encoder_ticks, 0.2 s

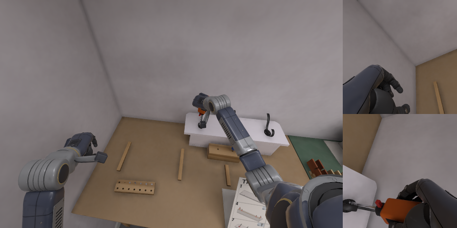R joints 39 41 -47 77 22 -54 -46, 663 -307 1155, 42 -49 -76, 75 66 -2, 36, tips 15 20 124, 22 71 125, 5 71 126, -12 70 122, -27 67 109. L joints 67 14 -68 128 8 -81 10, 459 212 1216, 26 0 -97, -97 0 -26, 13, tips 15 -27 124, 15 -67 126, 6 -43 74, -10 -41 66, -22 -39 60. Torso joints 845. Base. Camera 114 -17 1708, 69 -14 -71, -20 -98 0
2490,2515,1518,2921,2295,1431,1529,36,15,20,124,22,71,125,5,71,126,-12,70,122,-27,67,109,2811,2211,1273,3504,2135,1128,2158,13,15,-27,124,15,-67,126,6,-43,74,-10,-41,66,-22,-39,60,845,0,0,2048

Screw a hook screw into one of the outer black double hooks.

2487,2517,1518,2915,2295,1435,1530,21,15,59,110,21,49,118,4,60,122,-11,64,120,-27,66,109,2811,2211,1273,3504,2135,1128,2157,14,15,-26,124,15,-66,125,6,-44,74,-10,-41,66,-21,-39,60,845,0,0,2048
